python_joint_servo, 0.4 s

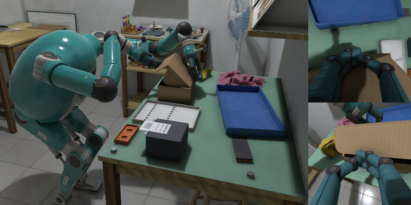R joints 113 46 -44 134 43 -101 170, 523 16 131, 79 36 -50, 32 -93 -16, 0, tips 0 1 142, 12 0 144, -12 3 144. L joints 113 40 -33 75 69 -85 137, 709 12 87, 40 -47 -78, -16 -88 45, 0, tips 0 4 145, 12 -5 146, -12 -5 146. Torso joints 241. Base. Camera 895 -1217 548, -27 86 -43, 95 30 1
right.servo_j([1.970, 0.800, -0.763, 2.332, 0.755, -1.769, 2.972])
right.gripper.move(0.000)
right.move_thumb(0.000, 0.001, 0.142)
right.move_index(0.012, 0.000, 0.144)
right.move_middle(-0.012, 0.003, 0.144)
left.servo_j([1.964, 0.698, -0.581, 1.302, 1.205, -1.488, 2.384])
left.gripper.move(0.000)
left.move_thumb(0.000, 0.004, 0.145)
left.move_index(0.012, -0.005, 0.146)
left.move_middle(-0.012, -0.005, 0.146)
torso.move(0.241)
base.move(0.000, 0.000, 0.000)

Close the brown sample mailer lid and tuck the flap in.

right.servo_j([1.925, 0.810, -0.786, 2.319, 0.708, -1.719, 2.951])
right.move_thumb(0.000, 0.019, 0.131)
right.move_index(0.012, -0.015, 0.136)
right.move_middle(-0.012, -0.012, 0.136)
left.servo_j([1.957, 0.743, -0.583, 1.418, 1.205, -1.499, 2.454])
left.move_thumb(0.000, 0.002, 0.144)
left.move_index(0.012, -0.004, 0.146)
left.move_middle(-0.012, -0.004, 0.146)
torso.move(0.242)
